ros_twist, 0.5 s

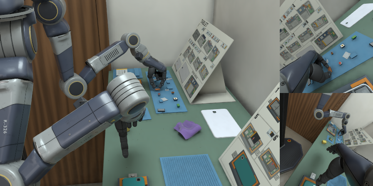R 318 -185 115, 0 9 -100, 3 100 9, 96, tips 15 -12 123, 21 106 124, 4 106 125, -13 107 122, -28 104 102. L 472 317 33, -1 0 -100, -100 -1 1, 4, tips 15 -32 124, 16 -57 125, 6 -43 72, -10 -40 64, -21 -39 58. Base. Camera 324 -816 559, 5 90 -44, 100 -7 -3

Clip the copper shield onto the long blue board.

right_twist: {linear: {x: 0.000, y: 0.000, z: 0.000}, angular: {x: 0.00, y: 0.00, z: 0.00}}
right_gripper: {position: 0.096}
right_thumb: {thumb_x: 0.000, thumb_y: 0.000, thumb_z: 0.000}
right_index: {index_x: 0.000, index_y: 0.000, index_z: 0.000}
right_middle: {middle_x: 0.000, middle_y: 0.000, middle_z: 0.000}
right_ring: {ring_x: 0.000, ring_y: 0.000, ring_z: 0.000}
right_little: {little_x: 0.000, little_y: 0.000, little_z: 0.000}
left_twist: {linear: {x: 0.001, y: -0.002, z: -0.014}, angular: {x: 0.00, y: 0.00, z: 0.00}}
left_gripper: {position: 0.000}
left_thumb: {thumb_x: 0.001, thumb_y: -0.008, thumb_z: -0.002}
left_index: {index_x: 0.001, index_y: 0.008, index_z: -0.003}
left_middle: {middle_x: 0.000, middle_y: 0.000, middle_z: -0.003}
left_ring: {ring_x: 0.000, ring_y: 0.001, ring_z: 0.000}
left_little: {little_x: -0.001, little_y: -0.001, little_z: -0.001}
cmd_vel: {linear: {x: 0.000, y: 0.000}, angular: {z: 0.000}}
